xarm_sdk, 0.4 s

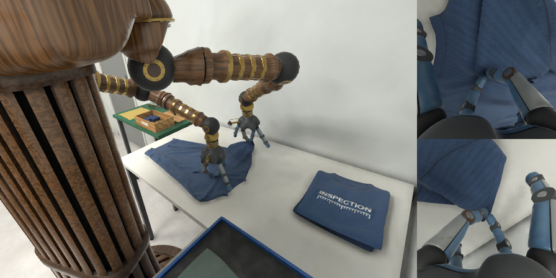R 724 -423 65, 13 -7 -99, 89 -44 14, 0, tips 0 -8 180, 115 0 177, 0 11 180, -127 0 173. L 396 -289 21, 0 0 -100, -70 71 0, 7, tips 0 12 179, 146 0 158, 0 -14 180, -146 0 157. Base. Camera -422 -579 694, 83 31 -47, 31 -95 -8
right.set_servo_cartesian([724.5, -423.3, 65.4, 171.8, 0.2, 63.5])
right.set_gripper_position(0)
right.move_thumb(0.0, -8.0, 180.5)
right.move_index(115.3, 0.0, 177.0)
right.move_middle(0.2, 10.5, 179.9)
right.move_ring(-126.6, 0.0, 172.6)
left.set_servo_cartesian([396.4, -289.3, 21.3, -180.0, 0.1, -135.5])
left.set_gripper_position(30)
left.move_thumb(0.0, 12.5, 178.9)
left.move_index(146.1, 0.0, 157.5)
left.move_middle(-0.4, -14.0, 179.9)
left.move_ring(-146.0, 0.0, 157.2)
base.move(0.0, 0.0, 0.0)

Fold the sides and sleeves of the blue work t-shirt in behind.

right.set_servo_cartesian([724.6, -423.4, 65.4, 171.8, 0.2, 63.5])
right.move_thumb(0.0, 19.4, 161.7)
right.move_index(116.0, 0.0, 176.9)
right.move_middle(0.0, -26.3, 152.8)
right.move_ring(-129.7, 0.0, 170.5)
left.set_servo_cartesian([394.1, -286.8, 20.5, -179.9, 0.1, -135.6])
left.set_gripper_position(2)
left.move_thumb(0.0, 6.0, 178.9)
left.move_index(146.2, 0.0, 157.8)
left.move_middle(-0.4, -4.4, 180.2)
left.move_ring(-146.0, 0.0, 157.0)
